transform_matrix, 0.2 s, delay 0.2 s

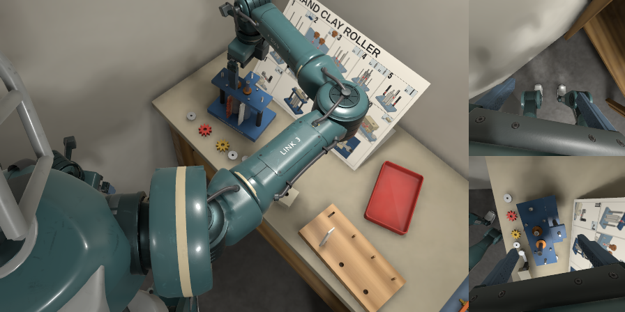R 516 -361 200, 0 -1 -100, 76 -65 1, 106. L 295 62 21, 17 -3 -99, -21 -98 -1, 110. Base. Camera -110 -255 981, 44 -6 -89, -8 -100 3
right matrix: 0.651 0.759 0.004 0.516 0.759 -0.651 -0.005 -0.361 -0.002 0.006 -1.000 0.200; gripper: 0.106
left matrix: 0.963 -0.210 0.170 0.295 -0.208 -0.978 -0.031 0.062 0.172 -0.006 -0.985 0.021; gripper: 0.110
base: 0.000 0.000 0.000

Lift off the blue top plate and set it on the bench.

right matrix: 0.652 0.758 0.005 0.516 0.758 -0.652 -0.006 -0.361 -0.001 0.008 -1.000 0.167
left matrix: 0.963 -0.210 0.170 0.295 -0.208 -0.978 -0.030 0.062 0.172 -0.006 -0.985 0.021
